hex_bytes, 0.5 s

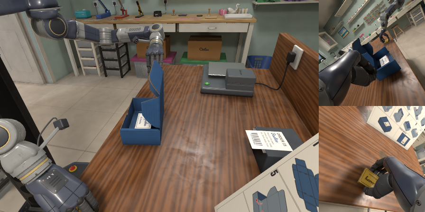R -203 432 232, 0 100 0, 91 0 -42, 45, tips 16 16 124, 21 76 125, 4 75 125, -13 74 121, -28 71 109. L -50 314 750, -4 88 -47, 7 47 88, 0, tips 14 -39 124, 21 -48 125, 4 -49 125, -13 -51 122, -28 -90 109. Base. Camera 448, -2 54 84, 100 4 0

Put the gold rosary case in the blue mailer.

7FF7FB50E800800800B087EC8037FF800800800800800800800800800800800800800800800800800800FF180780E805800800800800800800800800800800800800800800800
